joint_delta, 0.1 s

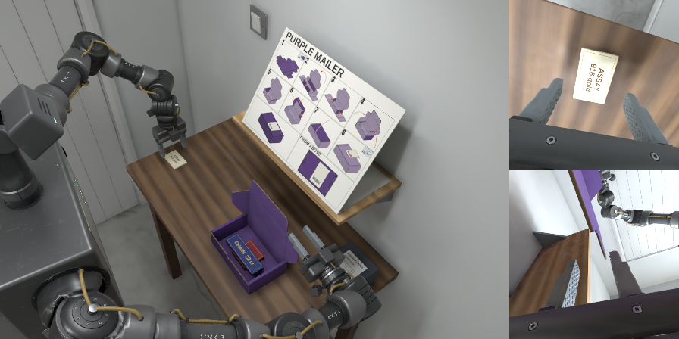R joints 61 24 -71 40 -61 76 18, 603 -125 219, -9 99 14, -99 -11 12, 40. L joints 90 60 -124 92 -56 -1 41, 460 497 63, 0 0 -100, 99 16 0, 78. Torso joints 812. Base. Camera 181 -644 1212, 32 59 -74, 88 -48 0

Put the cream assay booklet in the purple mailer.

R501499497497503503502500 L466487501476528496494500 B500500500
